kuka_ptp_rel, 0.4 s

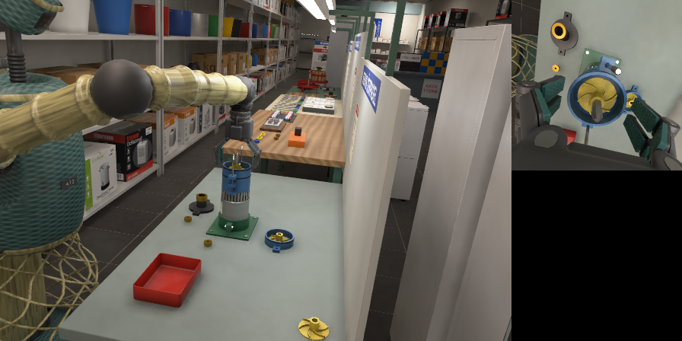R joints 114 1 82 90 115 83 -13, 616 277 963, 0 0 -100, 99 14 0, 104. Torso joints 478. Base. Camera 1058 -873 1359, -30 90 -32, 94 33 7

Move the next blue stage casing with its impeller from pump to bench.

PTP_REL {A1 -0.28, A2 -0.01, A3 -0.35, A4 0.20, A5 -0.25, A6 -0.31, A7 0.12}
GRIP(76.8)
